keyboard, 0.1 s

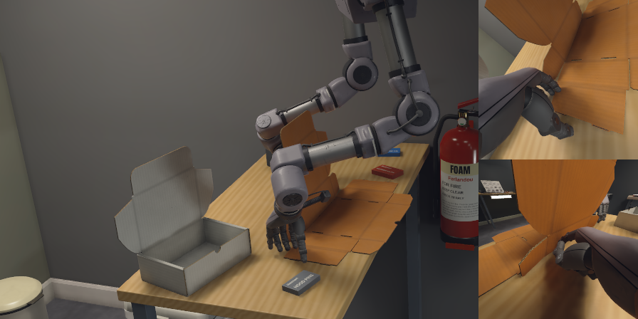R 147 795 1896, 57 81 -14, -4 -14 -99, 0, tips 33 78 94, 26 110 121, 5 40 64, -11 37 59, -27 36 55. L 56 794 1526, 11 99 -7, 27 -10 -96, 75, tips 15 -2 124, 24 -90 126, 5 -94 125, -15 -91 122, -37 -91 108. Base. Camera 1665, -4 34 94, 99 11 0

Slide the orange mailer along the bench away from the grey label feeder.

L> d2 s3 x1 index 0 -1 0 middle 0 1 0
